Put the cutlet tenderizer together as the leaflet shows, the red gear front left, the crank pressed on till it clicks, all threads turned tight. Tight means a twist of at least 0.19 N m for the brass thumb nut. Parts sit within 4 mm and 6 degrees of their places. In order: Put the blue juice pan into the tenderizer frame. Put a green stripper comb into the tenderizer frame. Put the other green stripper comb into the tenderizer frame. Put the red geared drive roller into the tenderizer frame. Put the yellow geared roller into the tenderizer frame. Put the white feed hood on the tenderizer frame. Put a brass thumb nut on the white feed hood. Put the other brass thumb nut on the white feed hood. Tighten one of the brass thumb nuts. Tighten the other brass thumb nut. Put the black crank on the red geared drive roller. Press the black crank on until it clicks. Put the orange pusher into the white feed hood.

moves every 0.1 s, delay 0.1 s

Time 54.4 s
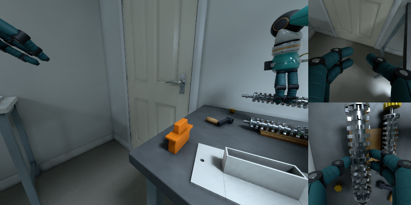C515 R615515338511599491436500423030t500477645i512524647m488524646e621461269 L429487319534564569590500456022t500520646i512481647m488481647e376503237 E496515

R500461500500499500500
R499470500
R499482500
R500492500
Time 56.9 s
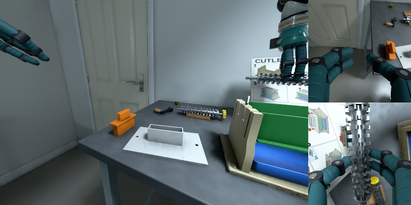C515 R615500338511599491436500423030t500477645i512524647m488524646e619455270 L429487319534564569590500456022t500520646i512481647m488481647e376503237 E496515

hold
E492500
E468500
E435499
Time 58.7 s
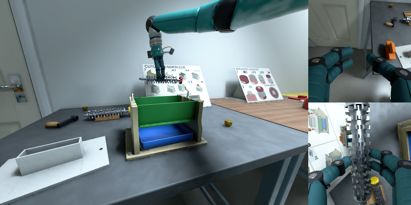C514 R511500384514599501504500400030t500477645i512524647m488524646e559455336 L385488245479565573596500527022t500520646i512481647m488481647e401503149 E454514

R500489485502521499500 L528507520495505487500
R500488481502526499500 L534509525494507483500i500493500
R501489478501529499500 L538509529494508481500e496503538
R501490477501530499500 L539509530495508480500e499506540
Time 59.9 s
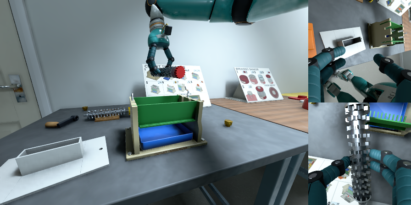C514 R511492358512599491409507458030t500477645i512524647m488524646e571451333 L432499278554566552575434506049t500533646i512468647m488467647e404509191 E454514

R501499477500531498500 L540512529497508480500
R501499477500531498500 L540512529496507480500
R501499477500530498500 L541512530496507480500
R501499477500530498500 L541512530497507480500e532515530
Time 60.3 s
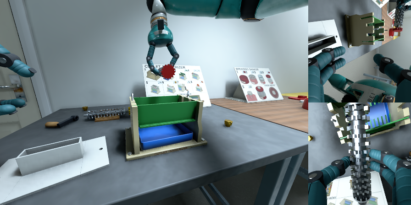C514 R511492347509599486401510503030t500477645i512524647m488524646e575449332 L450504291577549541552415503049t500533646i512468647m488467647e413516204 E454514

R501500477499530498500 L539512529498507480500e534514529
R501501477499530498500 L537512526497506481500e533510526
R501503478499531498500 L530509521498505485500
R501504478499531499500 L522506515499503490500
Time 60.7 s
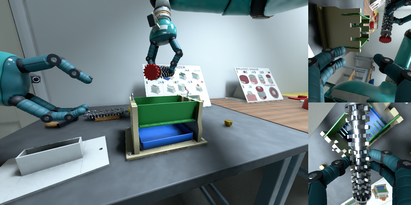C514 R512493337505598482412513545030t500477645i512524647m488524646e580448330 L467509303592525530525403504049t500533646i512468647m488467647e427521217 E454514

R501507477498530499500 L512504508499501495500
R501510477498530499500 L504502503500500498500
R501516477498530499500 L500500500
R501521479498528499500 L499500499500500500500
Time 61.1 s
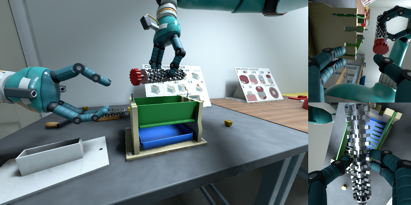C514 R512497328498598480441515579030t500477645i512524647m488524646e586448328 L473510307595516527515401504049t500533646i512468647m488467647e433522221 E454514

R501520483499523499500
R501516488499517499500
R501508494499509500500
hold
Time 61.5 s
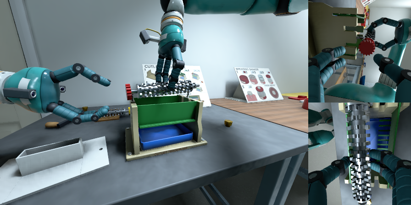C514 R512505320492598480471517594030t500477645i512524647m488524646e591449326 L473510307595515527515401504049t500533646i512468647m488467647e432522221 E454514

hold
hold
R499503499500501503500 L505501502
R498506497500502505500 L510503503
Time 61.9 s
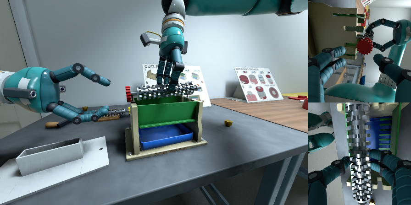C514 R512506320491597479473518595030t500477645i512524647m488524646e592449326 L473510307595516527515401504049t500533646i512468647m488467647e432522221 E454514

R500507498501501504500 L513503503
R500506499 L512503503
R500506500 L512503504
R500506500 L511504503499500500500
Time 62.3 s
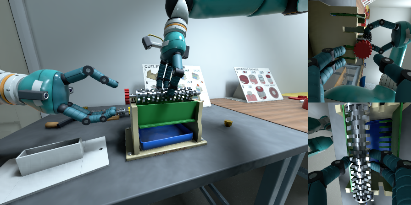C514 R512509319486597480474516595030t500477645i512524647m488524646e594449324 L478512308595516527515401504049t500533646i512468647m488467647e435523222 E454514

R500503500 L507502502
hold
hold
R500499500
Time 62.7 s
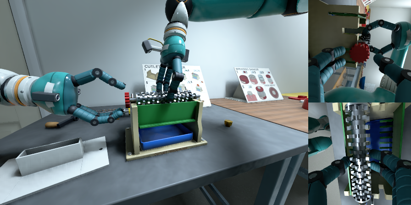C514 R512511319486597480474516595030t500477645i512524647m488524646e594449325 L481513309595516526515401505049t500533646i512468647m488467647e436523223 E454514

Rt500534484m500469486 L500500500
Rt500532485i500470487m500471487 L503501500
Rt500530487i500471488m500472488 L506501501
Rt500529487i500473488m500473489 L508501502501500500500
Ri500473489m500474490 L508501502
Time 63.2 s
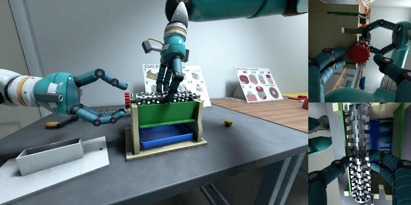C514 R512511319486597480474516595030t500477645i512524646m488524646e594449325 L483513310595516527515401505049t500533646i512468647m488467647e437523223 E454514

Rt500529488i500474490m500475490 L505501501
Rt500528488
Ri500475490 L500501500
Lt500494500i500505500m500505500
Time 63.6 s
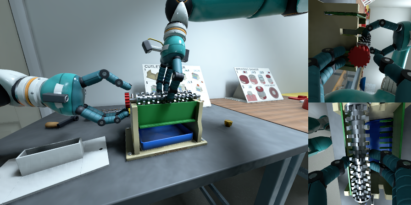C514 R512511319486597480474516595030t500476645i512524646m488524646e594449325 L484513310595516527515401504049t500533646i512468647m488467647e438524223 E454514

hold
Lt500494500i500505500m500506500
Lt500494500i500506500m500506500
Lt500494500i500506500m500506500
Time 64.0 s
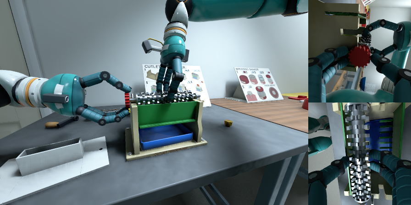C514 R512511319486597480474516595030t500476645i512524646m488524646e594449325 L484513310595516527515401504037t500527646i512473647m488473647e438524223 E454514

Lt500494500i500505500m500506500
Lt500494498i500504499m500504499
Lt500483494i500513496m500512496
Lt500473487i500521492m500520492
Lt500470486i500524491m500523491
R500500500t500514495i500487496m500487496 L500500500500500499500t500470486i500524491m500523491
Rt500500499i500499500m500499500 L499500500500500498500
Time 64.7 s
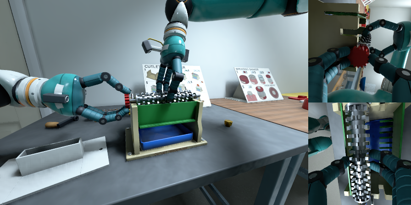C514 R512511319486597480474516595030t500476645i512524646m488524646e594449325 L484513310595515527515401504029t500522645i512476647m488477646e438524223 E454514

Rt500499500i500501500m500501500 L499501500501500497500t500471486
Rt500498500i500503500m500503500 L500500500501500497500
R501495501t500497500i500504500m500504500 L500502499501500497500
R502490502t500494500i500506500m500505500 L500505499
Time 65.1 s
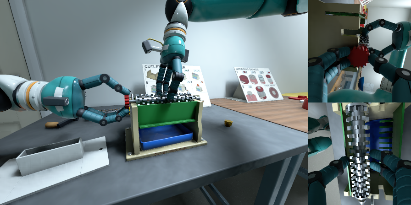C514 R512511319486597480474516595035t500474645i512525647m488526646e594449325 L484514310596512527512401504028t500522645i512476646m488477646e439524223 E454514

R502485503i500504500 L501508500
R502482504 L501508500
R503482504 L501509500
R503483503 L500510500
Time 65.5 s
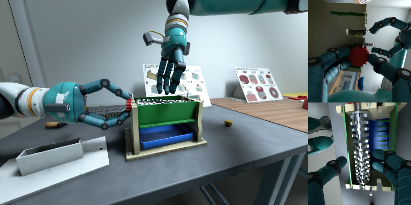C514 R512505320486597480474516595045t500468645i512530647m488530646e595448324 L484517310596510527510401503028t500522645i512476646m488477646e440526222 E454514

R501488502 L501511500
R500495501 L501511500
L501508500t500473488i500526490m500524491
hold
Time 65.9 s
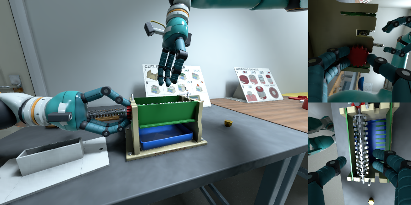C514 R513500321486597480474516595046t500468645i512530647m488531646e595448323 L485521310596509527509400502028t500521644i512475647m488476647e441527222 E454514

L500505500
hold
hold
R495499504500493500500t500495500i500505500m500505500 Lt500485495i500513496m500512496
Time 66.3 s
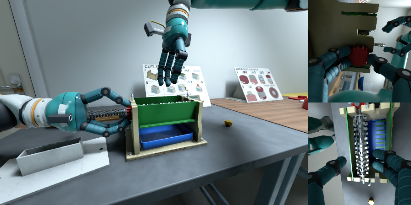C514 R513500321486597480474516595046t500468645i512530647m488531646e595448323 L484521310596509527508400502028t500522645i512476647m488478647e441527222 E454514

R489499507500486500500e484501509 Lt500499500i500500501m500500501
R483500511501479500500e475501513 Lt500501500i500498500m500498500
R479500513502473501500e469502515 Lt500501500i500497500m500497500
R477500514502470501500 Lt500501499i500495499m500495499
